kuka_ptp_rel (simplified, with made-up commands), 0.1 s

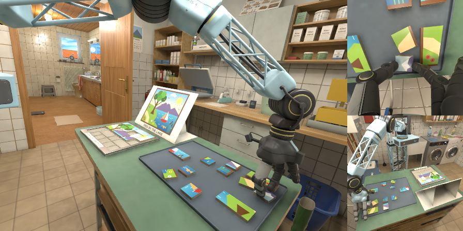R joints 47 71 -16 59 19 53 -36, 568 -708 35, -1 0 -100, 88 -47 -1, 33, tips 0 -29 176, 30 125 157, 0 27 178, -30 124 158. Torso joints 622. Base. Camera 30 -651 363, 84 48 -26, 51 -86 8

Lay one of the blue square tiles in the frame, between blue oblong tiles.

PTP_REL {A1 0.00, A2 0.03, A3 0.00, A4 -0.05, A5 0.00, A6 0.03, A7 0.01}
GRIP(31.7)
SET_thumb({thumb_x 0.0, thumb_y 1.1, thumb_z 0.0})
SET_middle({middle_x 0.0, middle_y -1.1, middle_z 0.1})
